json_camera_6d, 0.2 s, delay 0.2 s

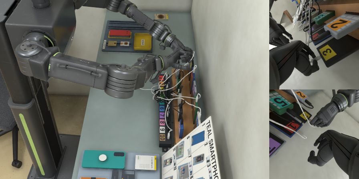R 236 -106 1342, 96 26 -6, 23 -69 69, 9, tips 14 24 90, 15 55 91, 5 36 63, -8 34 56, -18 33 50. L 271 -151 1467, 96 24 15, 7 -71 70, 1, tips 13 -29 91, 16 -47 93, 6 -38 52, -9 -36 46, -18 -35 43. Base. Camera 1109, 0 -71 -71
{"right": {"position": [0.236, -0.106, 1.342], "rotation": [-0.143, 0.678, 0.721, 0.227, -0.686, 0.691], "gripper": 0.009, "thumb": [0.014, 0.024, 0.090], "index": [0.015, 0.055, 0.091], "middle": [0.005, 0.036, 0.063], "ring": [-0.008, 0.034, 0.056], "little": [-0.018, 0.033, 0.050]}, "left": {"position": [0.271, -0.151, 1.467], "rotation": [-0.271, 0.660, 0.701, 0.069, -0.713, 0.698], "gripper": 0.001, "thumb": [0.013, -0.029, 0.091], "index": [0.016, -0.047, 0.093], "middle": [0.006, -0.038, 0.052], "ring": [-0.009, -0.036, 0.046], "little": [-0.018, -0.035, 0.043]}, "base": [0.000, 0.000, 0.000]}

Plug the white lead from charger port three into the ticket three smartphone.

{"right": {"position": [0.237, -0.106, 1.342], "rotation": [-0.143, 0.678, 0.721, 0.227, -0.687, 0.691], "gripper": 0.008, "thumb": [0.014, 0.024, 0.091], "index": [0.014, 0.054, 0.091], "middle": [0.005, 0.037, 0.062], "ring": [-0.008, 0.034, 0.055], "little": [-0.018, 0.033, 0.049]}, "left": {"position": [0.271, -0.150, 1.467], "rotation": [-0.271, 0.660, 0.700, 0.068, -0.712, 0.698], "gripper": 0.000, "thumb": [0.017, -0.051, 0.076], "index": [0.020, -0.025, 0.075], "middle": [0.006, -0.038, 0.052], "ring": [-0.009, -0.036, 0.047], "little": [-0.018, -0.035, 0.043]}, "base": [0.000, 0.000, 0.000]}
